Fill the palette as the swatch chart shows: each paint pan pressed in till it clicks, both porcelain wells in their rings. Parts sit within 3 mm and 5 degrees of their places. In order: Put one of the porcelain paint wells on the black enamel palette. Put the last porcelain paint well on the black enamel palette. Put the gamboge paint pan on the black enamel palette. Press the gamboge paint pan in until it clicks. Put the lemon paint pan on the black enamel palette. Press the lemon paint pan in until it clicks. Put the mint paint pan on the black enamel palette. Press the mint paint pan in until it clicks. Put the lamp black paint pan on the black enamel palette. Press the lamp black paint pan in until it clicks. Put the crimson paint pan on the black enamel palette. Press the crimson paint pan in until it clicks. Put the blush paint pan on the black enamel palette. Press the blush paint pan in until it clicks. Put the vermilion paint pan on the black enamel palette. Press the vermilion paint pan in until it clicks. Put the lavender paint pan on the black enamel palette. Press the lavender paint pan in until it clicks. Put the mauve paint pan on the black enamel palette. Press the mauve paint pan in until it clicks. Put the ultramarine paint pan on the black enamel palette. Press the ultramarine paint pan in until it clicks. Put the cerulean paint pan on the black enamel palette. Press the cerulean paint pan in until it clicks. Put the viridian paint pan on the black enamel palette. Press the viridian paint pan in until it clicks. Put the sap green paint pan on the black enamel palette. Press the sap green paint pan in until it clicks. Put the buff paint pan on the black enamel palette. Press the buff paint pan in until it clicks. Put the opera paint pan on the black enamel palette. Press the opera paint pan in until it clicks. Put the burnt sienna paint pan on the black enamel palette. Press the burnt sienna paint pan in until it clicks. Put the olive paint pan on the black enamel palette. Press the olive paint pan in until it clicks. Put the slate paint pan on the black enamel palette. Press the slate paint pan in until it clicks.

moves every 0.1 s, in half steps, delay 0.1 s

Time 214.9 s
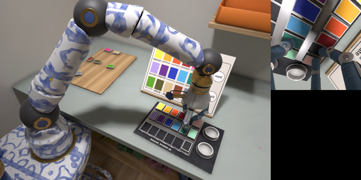C540 R558630358505600507555491583038t500449646i513508647m487508646e478542363

Rt500498502
R499516502t500496503
R499516502505500497500t500495503
Rt500494502
R499516502t500497501
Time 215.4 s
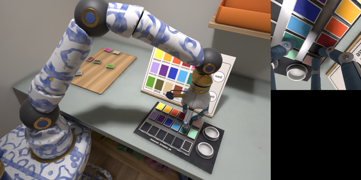C540 R558630358505600506554493584038t500449648i513508647m487508646e478542364

R499502502t500498500
R497488503
R486480512
R470478522
R451486540
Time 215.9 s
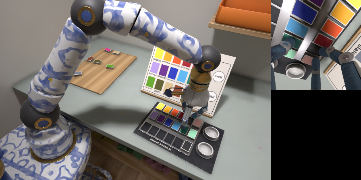C540 R555627361506600508554490583039t500447648i513508647m487508646e474540363

R434492553
R423494563
R419496568
R421498570
R422500573502502501500
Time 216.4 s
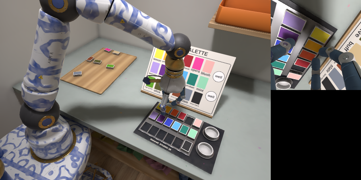C540 R537626376506599508554489583039t500447648i513508647m487508646e460533363

R426500572499514502500
R426500572499526504500
R428500574499532504500
R430500575499536504500
R432500576499538504500
